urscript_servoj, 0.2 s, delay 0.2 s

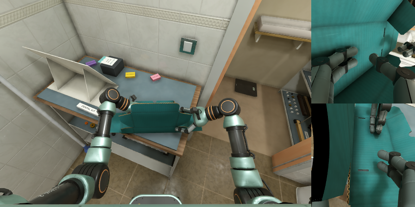R joints 7 11 103 63 -95 8, 462 -105 76, 9 79 -61, 98 3 17, 49, tips 0 -33 146, 12 33 147, -12 33 147. L joints 19 -6 83 43 -99 98, 511 25 42, -2 -74 -67, -3 -67 74, 20, tips 0 19 146, 12 -17 147, -12 -17 147. Torso joints 742. Base. Head 0 52. Camera 122 -1 657, 62 0 -79, 0 -100 0
servoj([0.1167, 0.1864, 1.7900, 1.1038, -1.6572, 0.1370]) # right
rq_move(157) # right
set_thumb([0.000, -0.033, 0.146]) # right
set_index([0.012, 0.033, 0.147]) # right
set_middle([-0.012, 0.033, 0.147]) # right
servoj([0.3366, -0.0994, 1.4464, 0.7557, -1.7239, 1.7067]) # left
rq_move(215) # left
set_thumb([0.000, 0.019, 0.146]) # left
set_index([0.012, -0.017, 0.147]) # left
set_middle([-0.012, -0.017, 0.147]) # left
set_torso([0.742])
set_base([0.000, 0.000, 0.0000])
set_head([-0.0017, 0.9079])

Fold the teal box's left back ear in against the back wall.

servoj([0.1372, 0.2809, 1.7025, 1.1432, -1.6399, 0.0980]) # right
rq_move(159) # right
set_thumb([0.000, -0.031, 0.145]) # right
set_index([0.012, 0.032, 0.147]) # right
servoj([0.3314, -0.0866, 1.3994, 0.7800, -1.6946, 1.6789]) # left
rq_move(178) # left
set_index([0.012, -0.036, 0.149]) # left
set_middle([-0.012, -0.037, 0.150]) # left
set_torso([0.741])
set_base([0.000, 0.000, 0.0001])
